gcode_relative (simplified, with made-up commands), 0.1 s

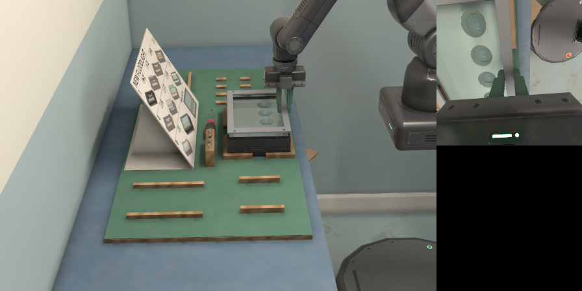R 466 -3 97, 0 0 -100, -100 0 0, 16. Base. Camera 619 1711 932, 2 -87 -49, -100 -1 -3

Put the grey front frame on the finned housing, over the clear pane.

G91 G1 X-0.4 Y-0.9 Z-1.3 A0.2 B-0.2 C0.5 S0.0
